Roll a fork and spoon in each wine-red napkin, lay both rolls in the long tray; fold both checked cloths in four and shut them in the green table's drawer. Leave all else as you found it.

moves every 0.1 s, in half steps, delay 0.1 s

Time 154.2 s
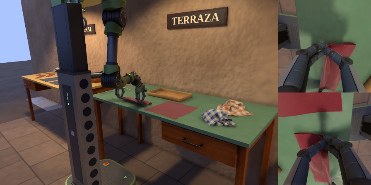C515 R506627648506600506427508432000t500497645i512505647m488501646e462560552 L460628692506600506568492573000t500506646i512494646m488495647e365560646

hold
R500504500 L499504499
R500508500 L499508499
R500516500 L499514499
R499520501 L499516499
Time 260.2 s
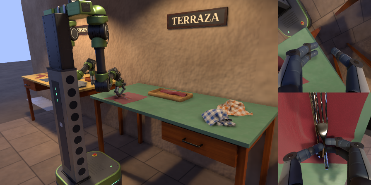C515 R459629710500600500436500423003t500489628i512509630m488509631e436581614 L384612770499600500480500598034t500526646i512475647m488475646e353580679

B500471500
B500487500
hold
hold
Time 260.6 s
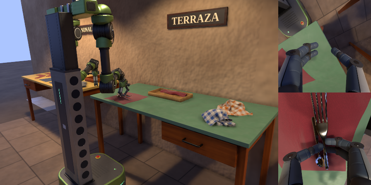C515 R467629703500600500436500423003t500489628i512509630m488509631e446581605 L391612763499600500480500598034t500526646i512475647m488475646e363580670

hold
hold
hold
R503502494 B500500500
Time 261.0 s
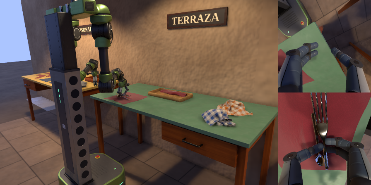C515 R465629704500600500436500423003t500489628i512509630m488509631e445581605 L390612764500600500480500598034t500526646i512475647m488475646e362580670

R499508499
R497514503
R497520503
R499524501
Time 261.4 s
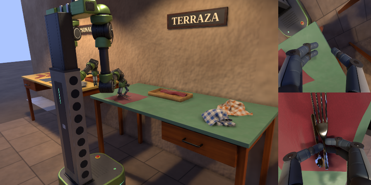C515 R465630704500600500436500423003t500489628i512509630m488509631e446581605 L390612764500600500480500598034t500526646i512475647m488475646e362580670

R499526499
R499522499
R500516500
hold
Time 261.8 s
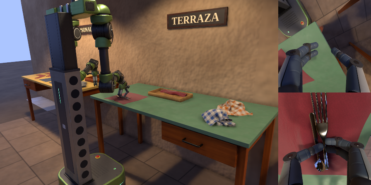C515 R465634704500600500436500423003t500489628i512509630m488509631e445581605 L390612764500600500480500598034t500526646i512475647m488475646e362580670

hold
R499500499
hold
Rt500503499m500496498
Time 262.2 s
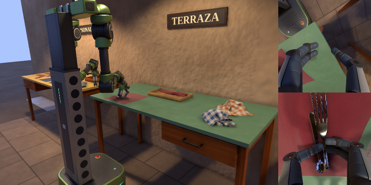C515 R465635705500600500436500423003t500489628i512509630m488509631e445581605 L390612764500600500480500598034t500526646i512475647m488475646e362580670

hold
hold
R497498497t500503499i500497499m500497499
R496498496t500501499i500499499m500499499
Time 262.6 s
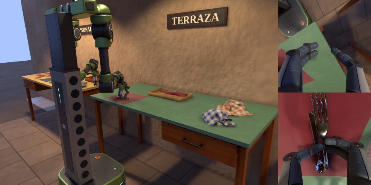C515 R465635705500600500436500423003t500489628i512509630m488509631e445581605 L390612764500600500480500598034t500526646i512475647m488475646e362580670

R494498494t500499500i500501500m500501500
R496498493t500498500i500502500m500502500
Rt500497500i500503500m500504500
Rt500496500i500505500m500505500
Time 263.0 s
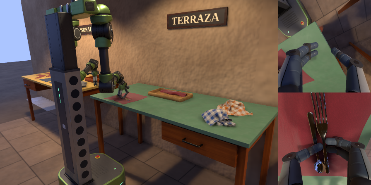C515 R465635704500600500436500423006t500487629i512510631m488511631e445581605 L390612764500600500480500598034t500526646i512475647m488475646e362580670

Ri500506500m500505500
hold
R499498499t500499501
Rt500499501
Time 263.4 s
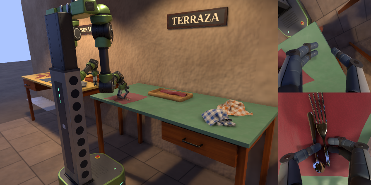C515 R465635704500600500436500423015t500483629i512516631m488516631e445581605 L390612764500600500480500598034t500526646i512475647m488475646e362580670

hold
hold
R499498499
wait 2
R499490499
R499480499
R500464494501502501500
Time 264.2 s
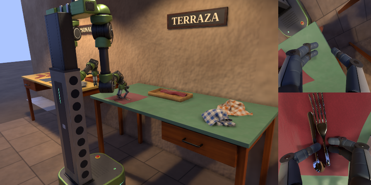C515 R465634704500600500436500423016t500483630i512517631m488516631e445581605 L390612764500600500480500598034t500526646i512475647m488475646e362580670

R500454489501504501500
R503450477500506500500
R505454469500508500500
R507462467500510500500
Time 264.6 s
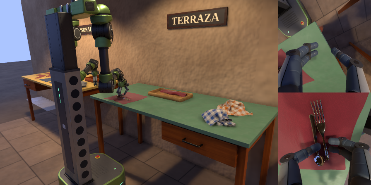C515 R465627702500600500435500424016t500483630i512517631m488516631e445581604 L390612764500600500480500598034t500526646i512475647m488475646e362580670

R505472472500508500500
R504482482
R501492490
hold
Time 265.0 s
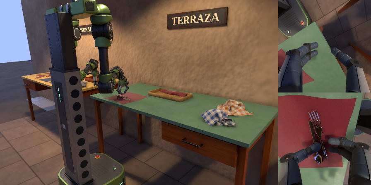C515 R466623698500600501432500427016t500483630i512517631m488516631e445581601 L390612764500600500480500598034t500526646i512475647m488475646e362580670

hold
Rt500499500m500501500
Rt500493506i500507506m500507506
Rt500475516i500524515m500524515
Rt500456517i500544517m500544517
Rt500455509i500548508m500548508
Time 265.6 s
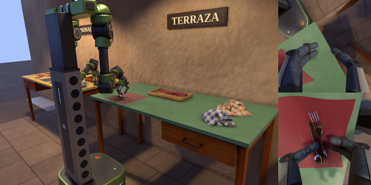C515 R466623698500600500432500427034t500474637i512525638m488525638e445581600 L390612764500600500480500598034t500526646i512475647m488475646e362580670

hold
Rt500483497i500517497m500516497
Rt500492498i500506499m500506499
hold
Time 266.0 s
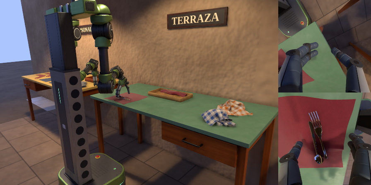C515 R466623698500600500432500427125t500429646i512572647m488571647e445581600 L390612764500600500480500598034t500526646i512475647m488475646e362580670

Rt500504500i500495500m500495500 Lt500499500i500501500
R500498497t500512500i500488500m500488500 L501500496500502500500m500501500
R500498494500502500500t500512500i500488500m500489500 L504500493500504500500
R500500492t500511500i500489500m500489500 L508502486500506500500
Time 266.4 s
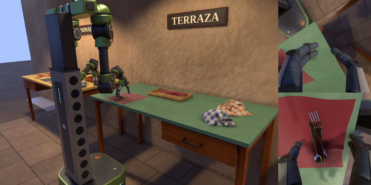C515 R466623698500600500432500427119t500431646i512568647m488567647e445581600 L390612764500600500480500598033t500525646i512476647m488475646e362580670

R501500487t500511500i500489500m500489500 L514502480500510500500
R501500484t500511500i500489500m500489500 L518506473500514500500
R503500483500502500500t500511500i500489500m500489500 L524506470500516500500
R501500482t500511500i500489500m500489500 L524508467500516500500
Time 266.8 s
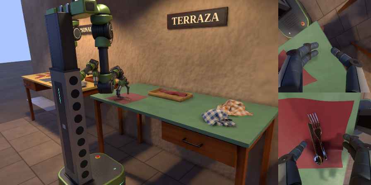C515 R466623697500600500431500428091t500445646i512553647m488553647e445581599 L392613761499600500485500599032t500525646i512476647m488476646e361580668

R503500480t500511500i500488500m500489500 L525508466501518499500
R503500480500502500500t500511500i500488500m500489500 L524508467501518499500
R504500482t500511500i500488500m500488500 L525506466500518500500
R503500483t500512500i500488500m500488500 L524506467500518500500
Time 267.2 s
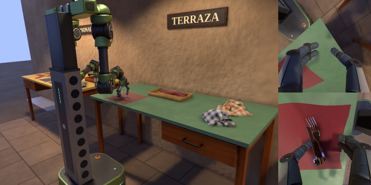C515 R467623694500600500430500428064t500459646i512540647m488540647e444581597 L396614756500600500494500600032t500525646i512476647m488476646e357578665

R504502482500502500500t500512500i500488500m500488500 L527506467500518500500
R503502480t500503499i500498499m500498499 L525508466500518500500
R503502480500504500500t500507498i500495499m500494499 L525508466500518500500
R501500482t500502500i500499500m500499500 L524508467499518499500
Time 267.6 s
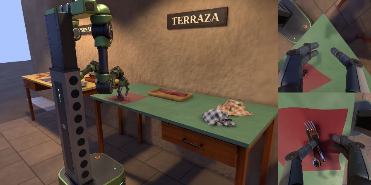C515 R467624691499600500430500429039t500471646i512527647m488528647e444581594 L400616751499600500504500600032t500525646i512476647m488476646e353577663

R501500482t500505500i500496500m500496500 L524508467499518499500
R501500482t500506499i500495499m500495499 L524508467499518499500
R504500482501502499500t500501500i500499500m500499500 L527508467501518499500
R504500482i500500501m500499500 L527508467501518499500
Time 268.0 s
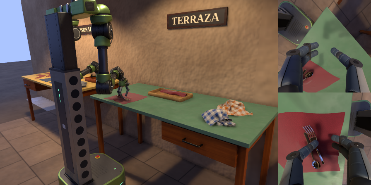C515 R467624688499600500429500430031t500476645i512524646m488525646e444580591 L404617746499600500515500599032t500525646i512476647m488476646e350576662

R504500482500502500500i500501501 L525508466500518500500
R501500482500502500500 L525508466500518500500
R501500482 L527508467500518500500
R503500483500502500500 L527508467500518500500
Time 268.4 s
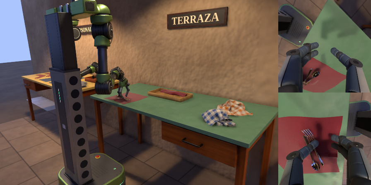C515 R468624685500600500428500431031t500476645i512525647m488524646e443580589 L408618741499600500525500597032t500525646i512476647m488476646e346576662

R504502482500502500500 L525508469499518499500
R504502482 L524508467499518499500
R503502480500502500500 L524508467499518499500
R501500482500502500500 L525508466500518500500
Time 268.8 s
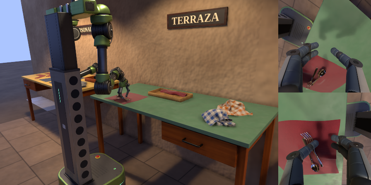C515 R469624683500600501427500431032t500475645i512525647m488524646e442579586 L413620736499600500534500594032t500525646i512476647m488476646e342575663

R503500483500504500500 L527508467500518500500
R503500483 L527508467500518500500
R504500482 L525506469500518500500
R503502480 L524506467500518500500
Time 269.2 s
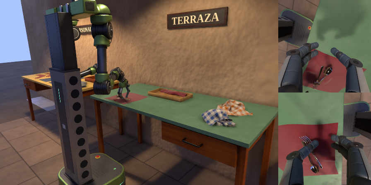C515 R469624680500600501426500433032t500475645i512525647m488524646e442578584 L417621730499600500544500590032t500525646i512476647m488476646e339575665

R501502482500502500500 L524506467500518500500
R503502483 L525508466499518499500
R503500483 L527508467499518499500
R504500482500502500500 L527508467499518499500
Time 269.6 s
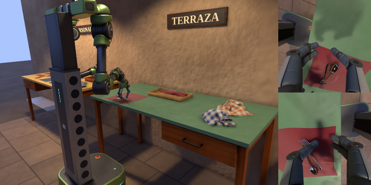C515 R470625677500600500426500433032t500475645i512525647m488524646e441578581 L421622725499600500553500585032t500525646i512476647m488476646e337574668

R503500483 L525508469501516499500
R503500483500502500500 L524508470501516499500
R501500484 L520506474500514500500
R501500487500502500500 L514504480500510500500
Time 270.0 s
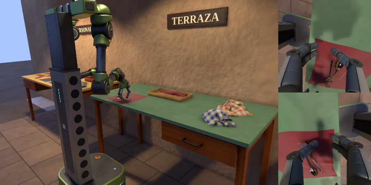C515 R470625674499600501425500434032t500475645i512525647m488524646e440577579 L425624720500600501560500580032t500525646i512476647m488476646e336575672

L511502486500508500500
R501500496
hold
hold
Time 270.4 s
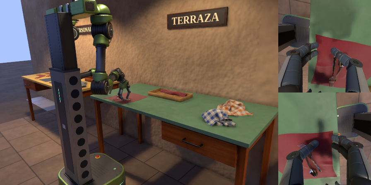C515 R471625673499600501424500435032t500475645i512525647m488524646e439577577 L427624718500600501565500576032t500525646i512476647m488476646e336575673

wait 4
R500500500 L497500500
hold
hold
L500500500
hold
hold
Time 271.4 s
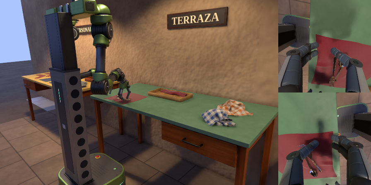C515 R471625673499600501424500435032t500475645i512525647m488524646e439576577 L427625718500600501565500576032t500525646i512476647m488476646e336575673

R497506503 L500506500500498500500
R494514506 L500512500500496500500
R490524513 L501522501500494500500
R487530516 L501530501500492500500
R487530516 L501532501
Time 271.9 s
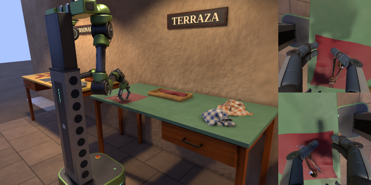C515 R470627674499600500424500435032t500475645i512525647m488524646e440577578 L427626718500600501563500577032t500525646i512476647m488476646e336575673

R490530510 L500530500499494499500
R494526506 L500526500
R497522503 L499522499
R499518501 L499518499
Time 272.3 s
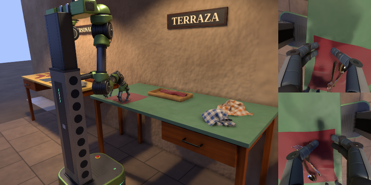C515 R469632676499600500424500435032t500475645i512525647m488524646e441577579 L428631718500600500561500579032t500525646i512476647m488476646e336575674

R499512499 L499512499
R499508499 L500508500
Rt500499500
Li500499500
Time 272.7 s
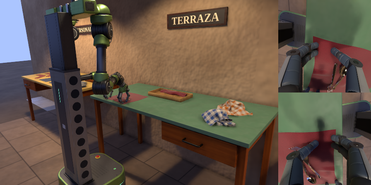C515 R468634676500600500424500435031t500475645i512524646m488524646e441577579 L428634718500600500561500580032t500525646i512476647m488476646e336575674

Rm500501501 Lt500501500
hold
Rt500499501
R501506501t500504500i500496500m500496500 Lt500495500i500504500m500505500
R503506503 L503502503
R506506503t500505500i500496500m500495500 L503502506i500504500
R507506504t500504500i500496500m500496500 L506502508t500495500i500504500m500504500
